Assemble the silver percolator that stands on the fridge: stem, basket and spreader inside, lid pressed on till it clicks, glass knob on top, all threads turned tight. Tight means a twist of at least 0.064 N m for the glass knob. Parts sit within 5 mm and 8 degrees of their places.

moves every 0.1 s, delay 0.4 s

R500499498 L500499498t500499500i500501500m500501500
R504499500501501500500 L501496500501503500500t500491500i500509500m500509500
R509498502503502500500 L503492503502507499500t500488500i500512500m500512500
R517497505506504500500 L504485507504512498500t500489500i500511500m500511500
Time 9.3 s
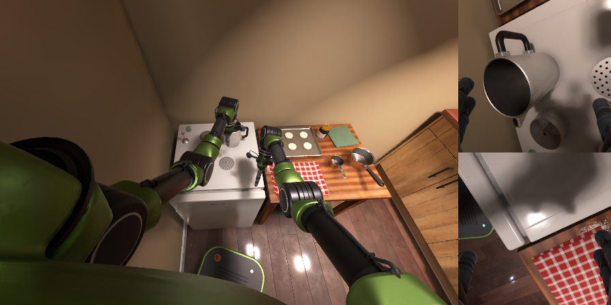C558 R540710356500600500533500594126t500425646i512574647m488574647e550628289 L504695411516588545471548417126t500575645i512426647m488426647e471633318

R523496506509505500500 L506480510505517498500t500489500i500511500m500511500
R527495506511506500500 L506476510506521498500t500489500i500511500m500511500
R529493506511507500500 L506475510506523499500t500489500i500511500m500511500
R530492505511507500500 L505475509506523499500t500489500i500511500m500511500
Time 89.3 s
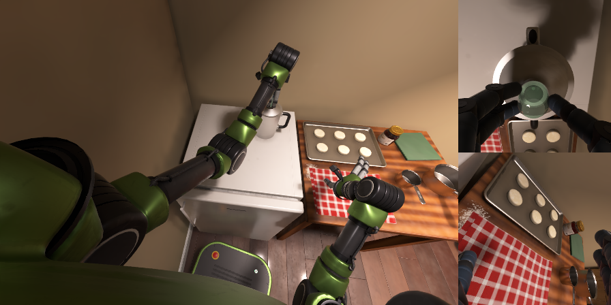C557 R609653325546551573561422517126t500425646i512574647m488574647e556657225 L547632402500600501526499597028t500523646i512477647m488479646e496615322

L499498500500442500500t500501500
L499498499501441501500t500501500
L498499499501441501500m500499500
L498499499501444501500
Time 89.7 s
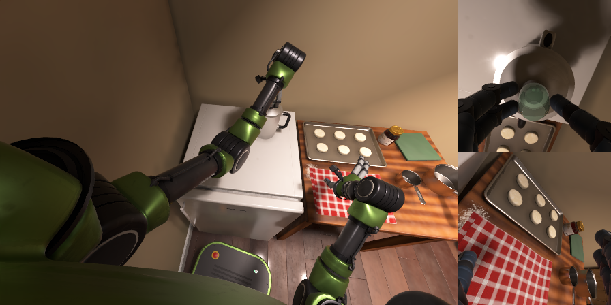C557 R609653325546551573560422516126t500425646i512574647m488574647e556657225 L546632402501600500489500599034t500526645i512474647m488475646e499612322

L498498499501461500500
hold
L498498499500494500500
L498499499
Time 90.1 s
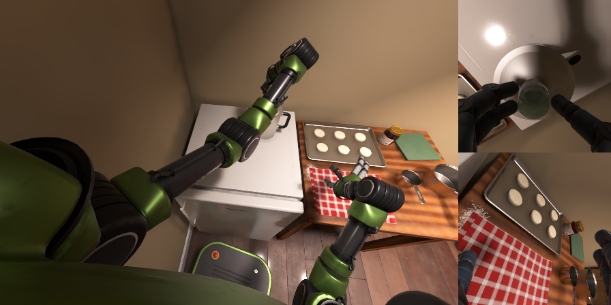C557 R609653325546551573561422516126t500425646i512574647m488574647e555657225 L546632402500600500426500568036t500527645i512474647m488474646e505600326

hold
hold
Lt500496500i500504500m500504500
Lt500495500i500505500m500505500
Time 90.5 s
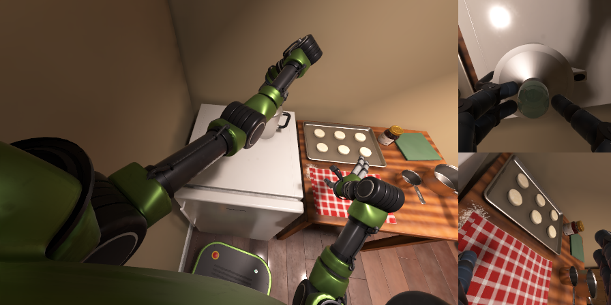C557 R609653325546551573561422516126t500425646i512574647m488574647e555657225 L546632402500600501408500539036t500527646i512474647m488474646e507590328

Lt500495500i500505500
L498499498500501500500t500495500i500505500m500505500
L498500498t500499500i500500499m500505500
L498501499500504500500t500498499i500502499m500501499
L499502499500520500500t500495498i500504499m500503499
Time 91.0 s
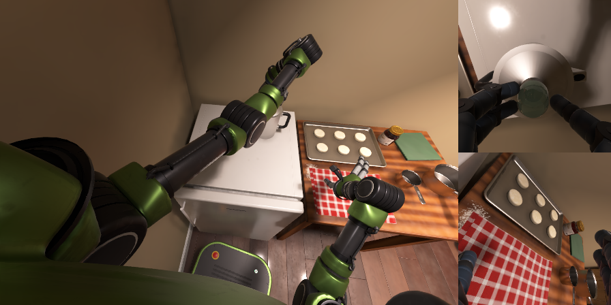C557 R609653325546551573561422516126t500425646i512574647m488574647e555657225 L546632402500600501408500539031t500525646i512476647m488476646e508589328

L499502499500539500500t500491497i500507498m500505498
L499502499500552500500t500491497i500508498m500506498
L499501499500558500500
L499501499500559500500
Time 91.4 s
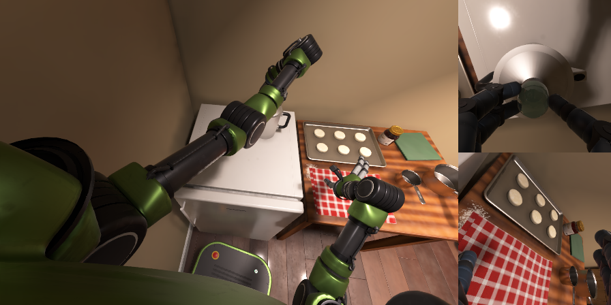C557 R609653325546551573561422516126t500425646i512574647m488574647e555657225 L546632402500600501409500541028t500523646i512477646m488479647e507590328

L499501499501559500500
L499501499501559500500
L499501499501556500500
L498501499501540500500
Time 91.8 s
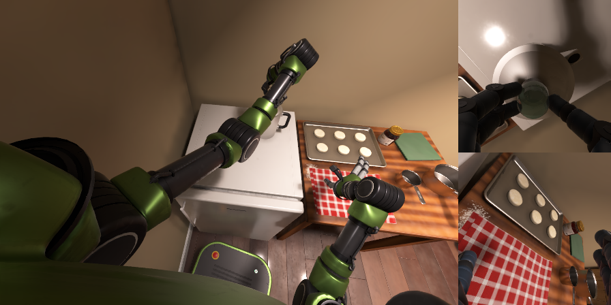C557 R609653325546551573561422517126t500425646i512574647m488574647e556657225 L546632402500600500442500581026t500522645i512478646m488479646e504604324

hold
hold
hold
hold
